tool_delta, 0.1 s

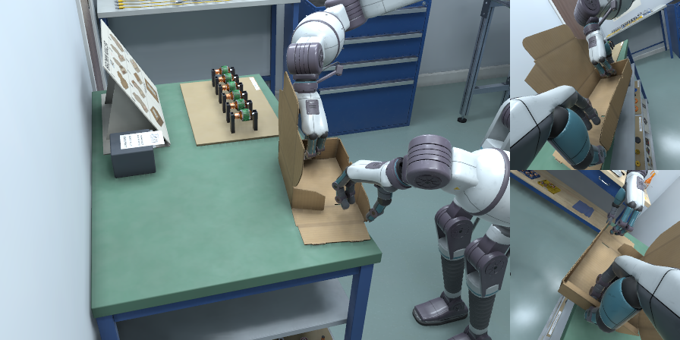R 149 739 1228, -7 97 24, 13 24 -96, 4, tips 25 39 153, 33 63 152, 9 64 152. L 240 730 957, -9 99 14, 73 15 -66, 42, tips 21 -27 153, 34 -89 155, 9 -89 155. Base. Camera 1656, 0 55 84, 100 0 0

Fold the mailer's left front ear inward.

R501499505501499494496t500534486i498490495m499490495 L515513495496500492503t501501500i500499500m500499500 B500500500
